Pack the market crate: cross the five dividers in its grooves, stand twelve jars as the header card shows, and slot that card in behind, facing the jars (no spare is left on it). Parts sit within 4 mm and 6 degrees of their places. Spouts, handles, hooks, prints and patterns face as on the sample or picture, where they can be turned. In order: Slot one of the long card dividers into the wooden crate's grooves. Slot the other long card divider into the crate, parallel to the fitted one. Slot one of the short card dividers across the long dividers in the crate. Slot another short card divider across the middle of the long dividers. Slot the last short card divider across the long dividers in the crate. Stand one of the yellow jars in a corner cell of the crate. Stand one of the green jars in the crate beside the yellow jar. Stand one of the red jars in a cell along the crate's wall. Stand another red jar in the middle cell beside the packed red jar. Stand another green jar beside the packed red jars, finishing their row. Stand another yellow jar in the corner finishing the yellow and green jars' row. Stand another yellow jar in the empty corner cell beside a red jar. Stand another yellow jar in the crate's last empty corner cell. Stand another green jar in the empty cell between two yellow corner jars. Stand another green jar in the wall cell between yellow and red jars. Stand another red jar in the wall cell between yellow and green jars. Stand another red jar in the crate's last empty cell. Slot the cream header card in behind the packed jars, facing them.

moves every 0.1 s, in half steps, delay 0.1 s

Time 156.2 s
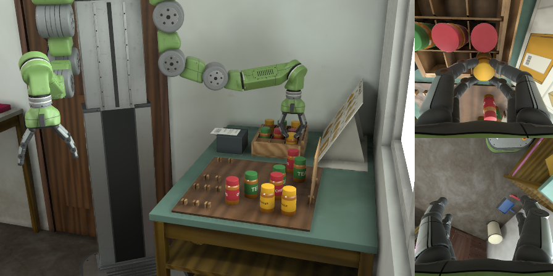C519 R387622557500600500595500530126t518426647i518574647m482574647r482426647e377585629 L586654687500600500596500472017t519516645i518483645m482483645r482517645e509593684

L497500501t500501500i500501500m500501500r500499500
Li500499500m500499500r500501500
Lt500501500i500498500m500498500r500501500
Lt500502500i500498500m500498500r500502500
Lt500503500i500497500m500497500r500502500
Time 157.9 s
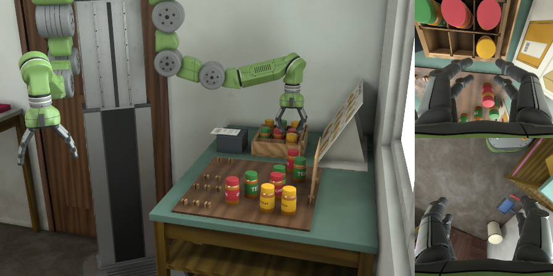C519 R387622557500600500595500530126t518426647i518574647m482574647r482426647e377585629 L583645676500600500598500480040t519528647i518472647m482472647r482528647e506591681

L459498391500478500500
L460498394500478500500
L460498394499478502500
L461500392497478501500
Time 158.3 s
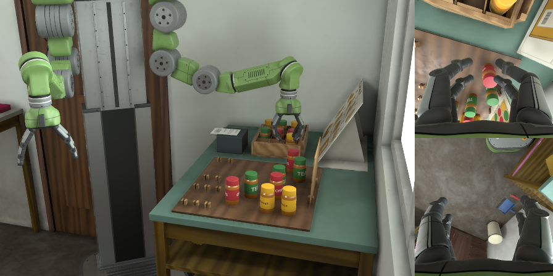C519 R387622557500600500595500530126t518426647i518574647m482574647r482426647e377585629 L575645654501600501600499496040t519528647i518472647m482472647r482528647e502593674

L462498391497478501500
L461498392497476501500
L459498391500476500500
L459500391500478500500
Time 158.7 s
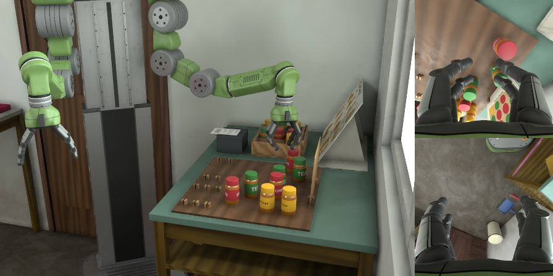C519 R387622557500600500595500530126t518426647i518574647m482574647r482426647e377585629 L568645631500600500599500513040t519528647i518472647m482472647r482528647e500595667

L461498392497478501500
L461498392497478501500
L460498394498478499500
L461496392498478499500
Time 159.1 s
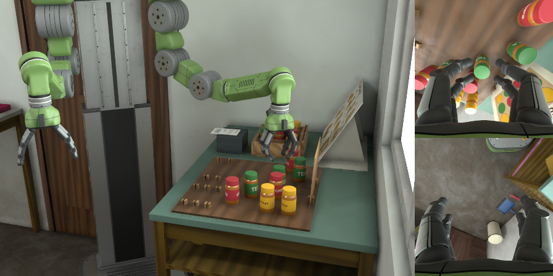C519 R387622557500600500595500530126t518426647i518574647m482574647r482426647e377585629 L560645608500600501596500529040t519528647i518472647m482472647r482528647e501595657

L461496392497476501500
L461496392497476501500
L460498394500478500500
L462498398498478499500
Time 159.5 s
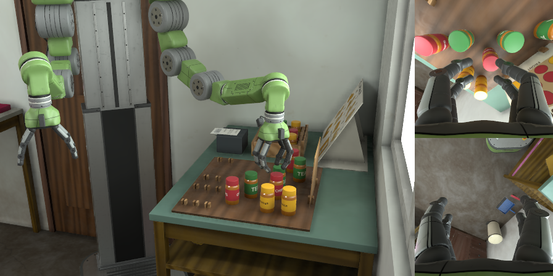C519 R387622557500600500595500530126t518426647i518574647m482574647r482426647e377585629 L551645582500600501589500546040t519528647i518472647m482472647r482528647e502591641

L472498416498478499500
L480498443497478501500
L488496471497482501500
hold
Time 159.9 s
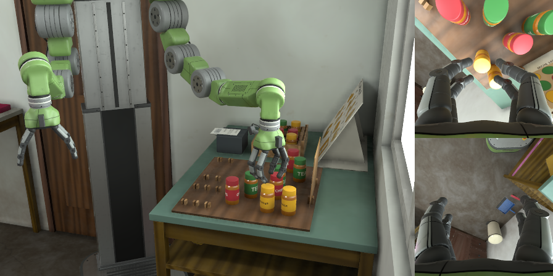C519 R387622557500600500595500530126t518426647i518574647m482574647r482426647e377585629 L547645569500600501582500558040t519528647i518472647m482472647r482528647e503587632

L499498502
hold
hold
hold
hold
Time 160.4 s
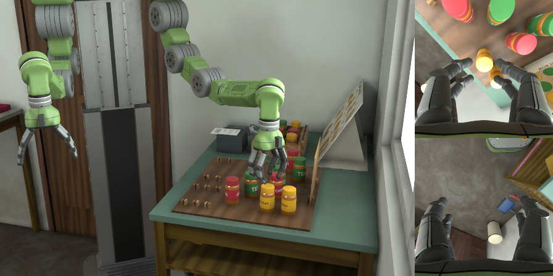C519 R387622557500600500595500530126t518426647i518574647m482574647r482426647e377585629 L547645568500600500580500559040t519528647i518472647m482472647r482528647e503586632

L501498503
hold
hold
L501500503
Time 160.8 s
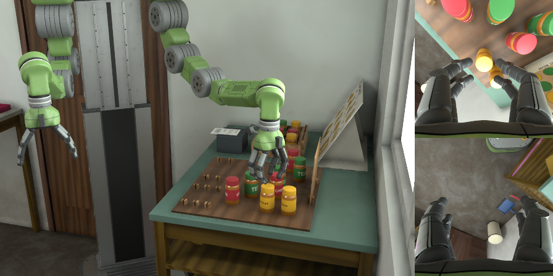C519 R387622557500600500595500530126t518426647i518574647m482574647r482426647e377585629 L547645568500600500580500559040t519528647i518472647m482472647r482528647e503586632

L499512502
L499526502
L499536502
L501540503t500497500i500503500m500503500r500497500
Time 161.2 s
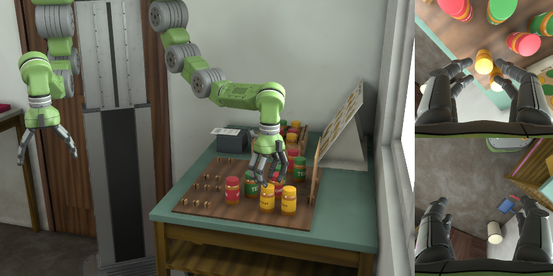C519 R387622557500600500595500530126t518426647i518574647m482574647r482426647e377585629 L547649568500600500580500559040t519528647i518472647m482472647r482528647e503587632

L499532502t500491500i500509500m500509500r500491500
L498520503t500488500i500512500m500512500r500488500
L498508503t500492500i500509500m500508500r500491500
L498504503t500496499i500506498m500507498r500493498
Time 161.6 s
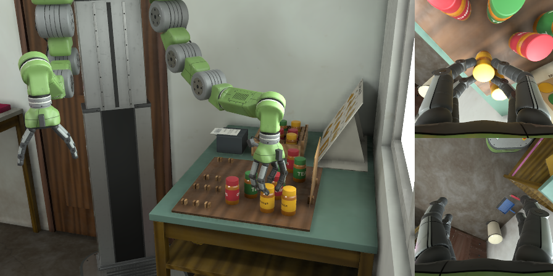C519 R387622557500600500595500530126t518426647i518574647m482574647r482426647e377585629 L547655568500600500580500559023t519519647i518480647m482480647r482520647e503588631

Lt500492496i500512495m500513495r500489495
L499502502t500487494i500519492m500520492r500482492
hold
Lt500493497i500512496m500512496r500489496
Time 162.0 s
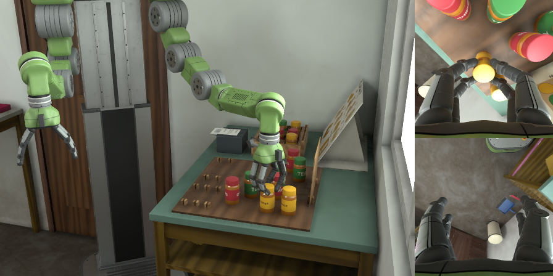C519 R387622557500600500595500530126t518426647i518574647m482574647r482426647e377585629 L547655568500600500580500559019t519517646i518482646m482483646r482517646e503589631

Lt499492497i500513495m500513495r500487495
Lt499490496i500515494m500515494r500485494
L498496503t499488495i500517493m500517493r500483493
L498484503t500492497i500511496m500511496r500489496
L499464502
L501432503
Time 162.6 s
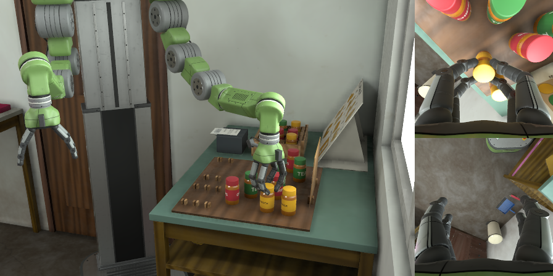C519 R387622557500600500595500530126t518426647i518574647m482574647r482426647e377585629 L547655568500600500580500559019t519517646i518482646m482483646r482518646e503589632

L500410507
L501406524500506500500t499491497i500513495m500513495r500487495
L501420549500512500500t499490496i500515494m500515494r500485494
L506440578500518500500t499488495i500517493m500517492r500483493
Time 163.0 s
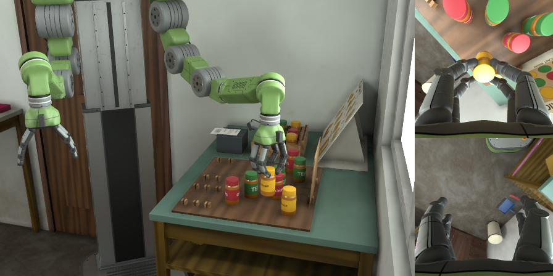C519 R387622557500600500595500530126t518426647i518574647m482574647r482426647e377585629 L548639570500600500581500558019t519517646i518482646m482483646r482518646e503586633

L510456600502522501500m500517493
L511474613502522501500
L510486615502522501500
L509496616503522499500
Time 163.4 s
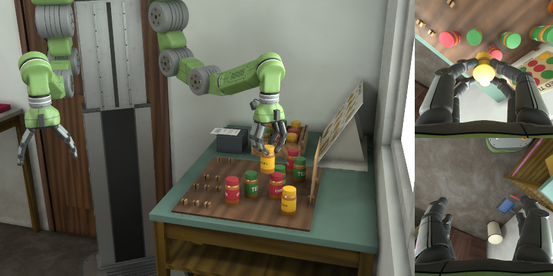C519 R387622557500600500595500530126t518426647i518574647m482574647r482426647e377585629 L549630588500600499589500546019t519517646i518483646m482483646r482517646e500587645

L511498618503522499500
L511500618502522501500
L512500616502522501500
L511498618503522499500
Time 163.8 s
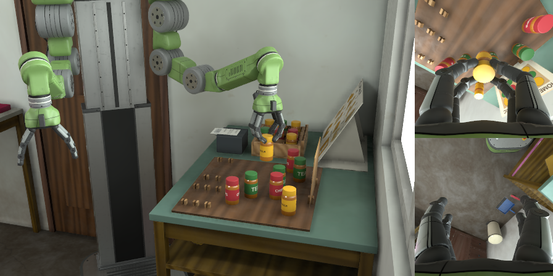C519 R387622557500600500595500530126t518426647i518574647m482574647r482426647e377585629 L551629612500600499595500532019t519517646i518483646m482483646r482517646e494590660

L511498618503522499500
L511500618502522501500
L511500618502522501500
L511500618503524499500
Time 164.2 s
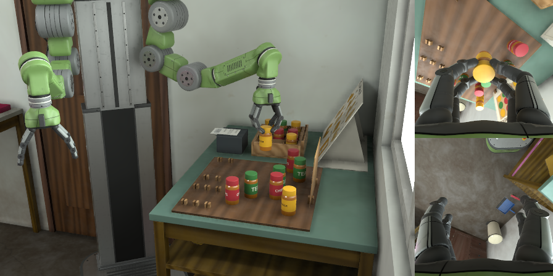C519 R387622557500600500595500530126t518426647i518574647m482574647r482426647e377585629 L554629639500600499599500515019t519517646i518483646m482483646r482517646e487589674

L511500618503524499500
L511502618503522499500
L512502619503522499500e489498524
L511504618500522500500e496504521
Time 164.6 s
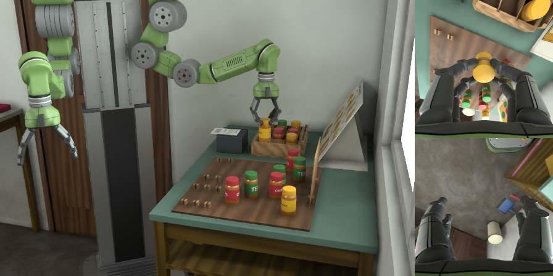C519 R387622557500600500595500530126t518426647i518574647m482574647r482426647e377585629 L555629659500600499600500501019t519517646i518483646m482483646r482517646e483588678

L511506618500522500500e501506520
L509510612503522499500e505504518
L509512605503522499500
L506512581503522499500
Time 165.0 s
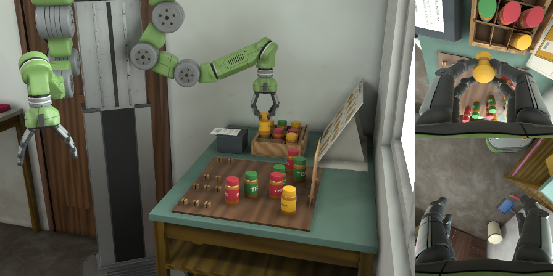C519 R387622557500600500595500530126t518426647i518574647m482574647r482426647e377585629 L558631686500600499599500484019t519517646i518483646m482483646r482517646e484588684

L503508553501520498500
L499502526501514498500
hold
L499498502
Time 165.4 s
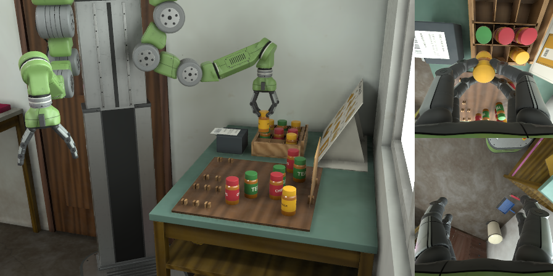C519 R387622557500600500595500530126t518426647i518574647m482574647r482426647e377585629 L559633695501600499596499472019t519517646i518483646m482483646r482517646e484588685

hold
hold
L496512502
L496530502
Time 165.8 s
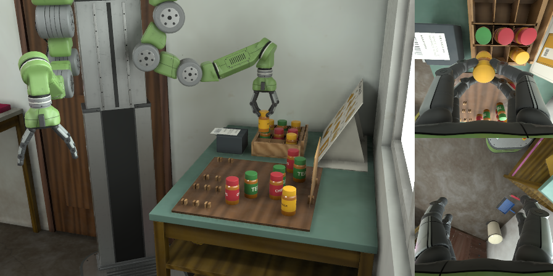C519 R387622557500600500595500530126t518426647i518574647m482574647r482426647e377585629 L559633695501600500596499472019t519517646i518483646m482483646r482517646e484588685

L496558502
L499576502
L497578501
L499564502500500500500
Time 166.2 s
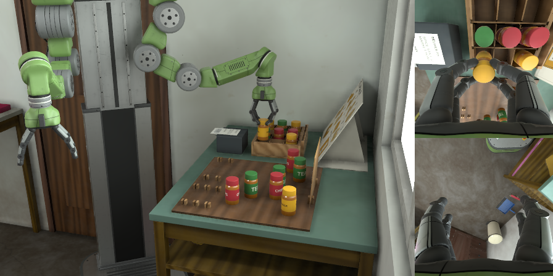C519 R387622557500600500595500530126t518426647i518574647m482574647r482426647e377585629 L558644695500600500596500472019t519517646i518483646m482483646r482517646e483594685

L497544501
L497526501
L497514501
L499508502t500491497i500513496m500513496r500487496
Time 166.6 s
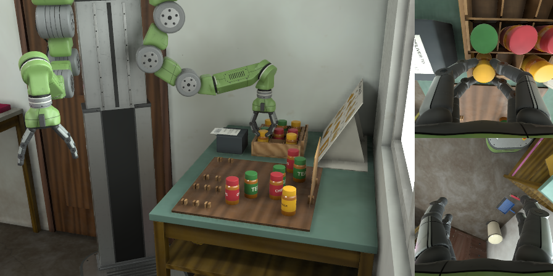C519 R387622557500600500595500530126t518426647i518574647m482574647r482426647e377585629 L558655695500600500596500472019t519517646i518483646m482483646r482517646e482598685

Lt500497499i500504499m500504499r500496499
L498500503t500501500i500499500m500499500r500501500
Lt500501500i500499500r500501500
L499500502t500502500i500498500m500499500r500502500
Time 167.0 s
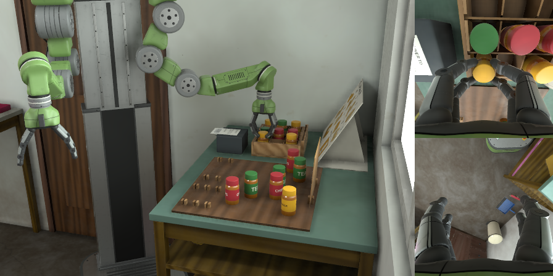C519 R387622557500600500595500530126t518426647i518574647m482574647r482426647e377585629 L558655695500600500596500472021t519518646i518481646m482482646r482519646e482599684

Lt500502500i500498500m500498500r500502500
Lt500506500i500494500m500493500r500506500
Lt499509500i500491500m500490500r500509500
Lr500507500
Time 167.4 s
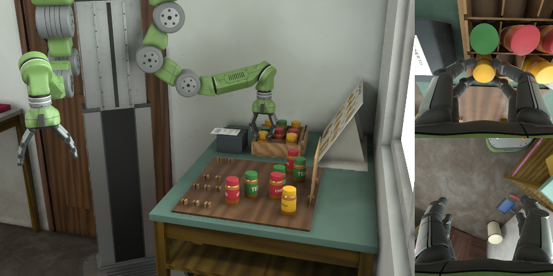C519 R387622557500600500595500530126t518426647i518574647m482574647r482426647e377585629 L558655695500600500596500472026t519521646i518479646m482479646r482521646e482599684

Lt500503501i500496501m500496501
L499496502
L499484502
L499472502m500501500
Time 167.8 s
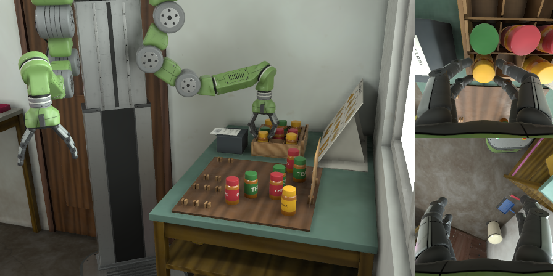C519 R387622557500600500595500530126t518426647i518574647m482574647r482426647e377585629 L558655695500600500596500472040t519528647i518472647m482471647r482528646e482599685

L498458499
L501452491500498500500
L508462469500490500500
L518478445500482500500
